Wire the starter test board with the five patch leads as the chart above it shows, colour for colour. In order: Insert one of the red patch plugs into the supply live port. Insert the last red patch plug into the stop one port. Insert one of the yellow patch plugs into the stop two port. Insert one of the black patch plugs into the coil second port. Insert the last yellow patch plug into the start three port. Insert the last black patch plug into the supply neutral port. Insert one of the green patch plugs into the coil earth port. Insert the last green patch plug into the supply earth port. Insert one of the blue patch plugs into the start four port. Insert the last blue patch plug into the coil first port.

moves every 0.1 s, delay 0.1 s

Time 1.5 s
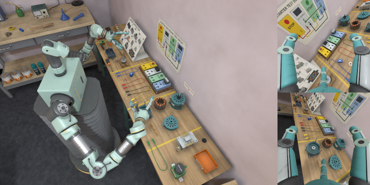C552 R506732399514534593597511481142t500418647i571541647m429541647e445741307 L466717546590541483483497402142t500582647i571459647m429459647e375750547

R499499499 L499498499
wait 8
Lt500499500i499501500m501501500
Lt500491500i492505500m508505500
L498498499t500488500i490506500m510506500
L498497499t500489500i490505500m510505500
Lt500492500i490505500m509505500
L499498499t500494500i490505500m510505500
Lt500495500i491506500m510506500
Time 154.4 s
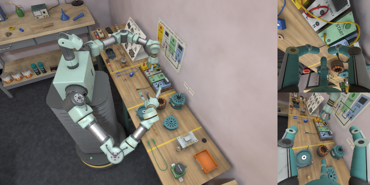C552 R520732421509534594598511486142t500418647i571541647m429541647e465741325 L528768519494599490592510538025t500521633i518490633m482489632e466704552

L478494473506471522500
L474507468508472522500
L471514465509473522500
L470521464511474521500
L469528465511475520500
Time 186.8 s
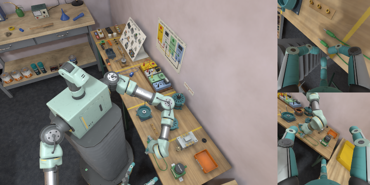C552 R504732292567534566567511426142t500418647i571541647m429541647e400741254 L518795359479584550596527495025t500521633i517490633m482490633e539723396

L501498502
hold
hold
hold
L497506506500499500500
L494514510
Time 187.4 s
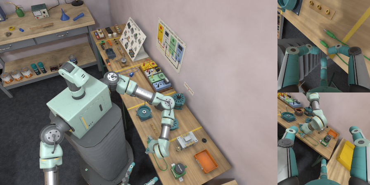C552 R504732292567534566567511426142t500418647i571541647m429541647e400741254 L518795360479584550596527495025t500521633i517490633m482490633e540723396

L491523517
L490526519500499501500
L492524517
L494519512
L497511506
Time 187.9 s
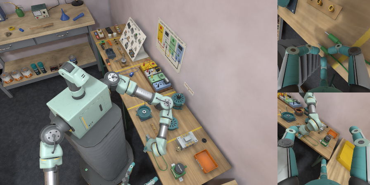C552 R504732292567534566567511426142t500418647i571541647m429541647e400741254 L515806366477584550596528497025t500521633i517490633m482490633e538730401

hold
L499502502500500500500
hold
hold
Lt500496500i496502500m503502500
Li496503500m504503500
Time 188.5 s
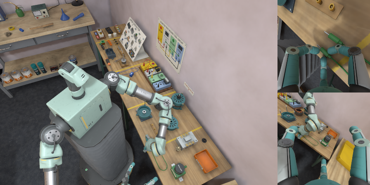C552 R504732292567534566567511426142t500418647i571541647m429541647e400741254 L515806366478584550596527497023t500519632i517490633m483490632e538731402

Lt500496500i496503500
Lt500496501i496503500m504502501
Li495502500m504503500
Lt500502500i500500499m504503500
Lt500500499i498501498m502501498
